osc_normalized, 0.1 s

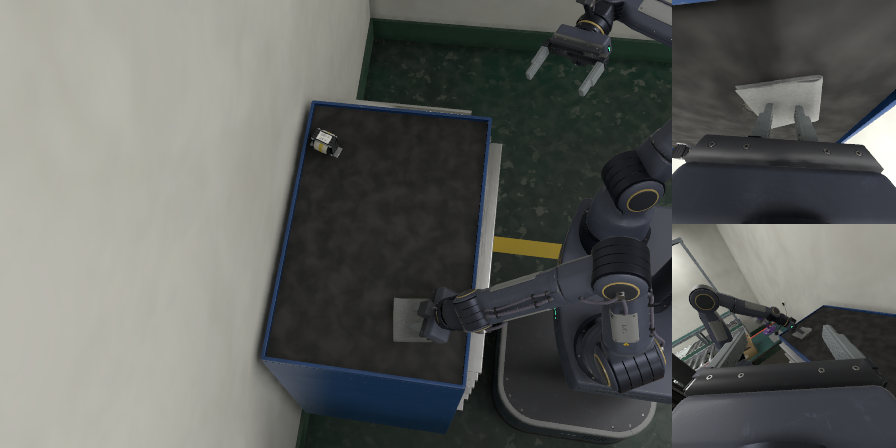R 271 -302 329, 44 89 -7, 84 -44 -32, 110. L 497 150 18, 50 -8 -86, 17 99 0, 30. Camera 471 588 1667, 14 -36 -92, -98 -16 -8

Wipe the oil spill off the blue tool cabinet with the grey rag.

[-0.002, 0.002, 0.001, 0.000, 0.000, 0.000, -1.00, -0.030, -0.037, 0.000, 0.000, 0.000, 0.000, 0.45]
